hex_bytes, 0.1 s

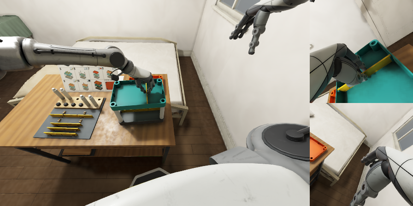R 322 184 432, 0 100 0, 1 0 100, 104, tips 9 -10 133, 25 112 135, 6 113 135, -11 113 131. L -47 431 422, 8 100 1, -99 8 -8, 2, tips 17 -42 134, 25 -61 136, 7 -61 135, -11 -38 69. Base. Head -17 52. Camera 627, 0 79 62, 100 0 0

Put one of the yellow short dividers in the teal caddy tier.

800800800800800800000800800800800800800800800800800800800800800800800800800E987F98218008007E28018007DC8008007F380A800800800800800
